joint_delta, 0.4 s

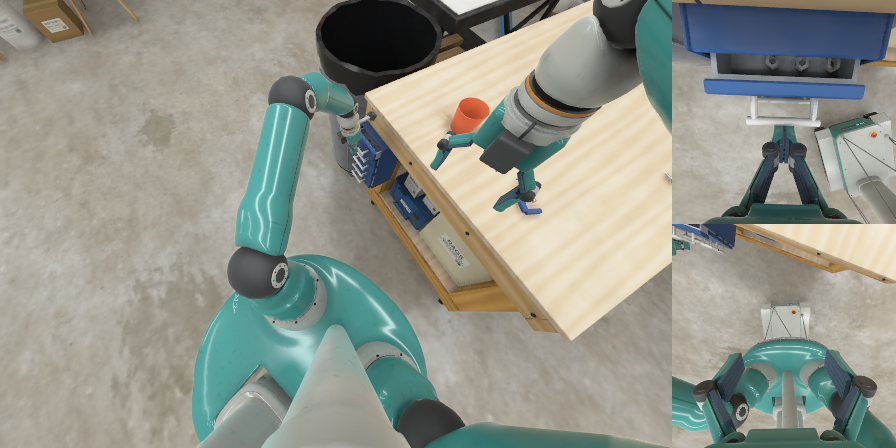R joints -46 22 80 -14 93 47, 372 7 1180, 0 0 -100, 0 -100 0, 96. L joints 23 58 71 -17 36 -32, 606 386 743, 19 -7 -98, -34 -94 0, 0. Torso joints 528. Camera 103 37 1479, 27 24 -93, 66 -75 0

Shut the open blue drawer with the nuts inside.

L488525450506525502500
